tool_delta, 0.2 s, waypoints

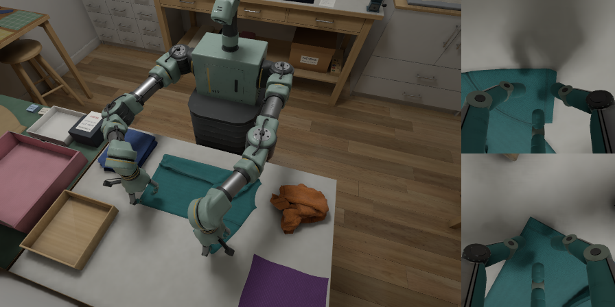R -328 821 406, 0 100 0, 30 0 95, 38, tips 0 -27 147, 23 14 147, -23 13 146. L -63 820 236, 0 100 1, -30 1 -95, 37, tips 0 27 146, 23 -14 146, -23 -13 147. Base. Camera 863, 0 81 59, 100 0 0

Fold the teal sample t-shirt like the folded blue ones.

R500500504500500500501t500500500i500500500m501500500 L501501504501500500500t500500500i499501500m500500500 B500500500
